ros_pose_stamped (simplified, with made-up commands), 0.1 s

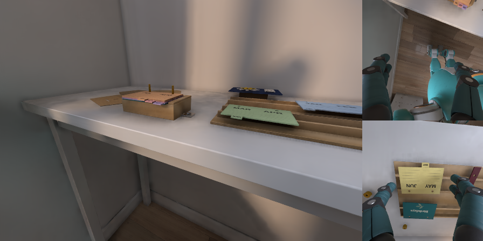R 333 -443 54, 0 3 -100, 14 99 2, 113, tips 0 -66 146, 12 64 147, -12 65 146. L 262 252 204, 0 0 -100, 0 -100 0, 126, tips 0 75 145, 12 -74 147, -12 -74 147. Base. Camera 185 20 91, 91 20 -35, 22 -98 0
right_pose: {position: {x: 0.3328, y: -0.4434, z: 0.0539}, orientation: {x: -0.069, y: -0.998, z: -0.013, w: 0.003}}
right_gripper: {position: 0.1132}
right_thumb: {thumb_x: 0.0000, thumb_y: -0.0658, thumb_z: 0.1456}
right_index: {index_x: 0.0115, index_y: 0.0644, index_z: 0.1472}
right_middle: {middle_x: -0.0115, middle_y: 0.0646, middle_z: 0.1464}
left_pose: {position: {x: 0.2616, y: 0.2519, z: 0.2041}, orientation: {x: 1.000, y: 0.000, z: 0.000, w: 0.001}}
left_gripper: {position: 0.1261}
left_thumb: {thumb_x: 0.0000, thumb_y: 0.0751, thumb_z: 0.1454}
left_index: {index_x: 0.0115, index_y: -0.0741, index_z: 0.1465}
left_middle: {middle_x: -0.0115, middle_y: -0.0741, middle_z: 0.1465}
base: {forward: 0.0000, left: 0.0000, turn_left: 0.000}

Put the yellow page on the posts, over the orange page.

right_pose: {position: {x: 0.3325, y: -0.4423, z: 0.0488}, orientation: {x: -0.069, y: -0.998, z: -0.011, w: 0.002}}
right_gripper: {position: 0.1134}
right_index: {index_x: 0.0115, index_y: 0.0648, index_z: 0.1471}
left_pose: {position: {x: 0.2614, y: 0.2517, z: 0.2039}, orientation: {x: 1.000, y: 0.000, z: 0.000, w: 0.001}}
base: {forward: -0.0001, left: -0.0001, turn_left: 0.000}
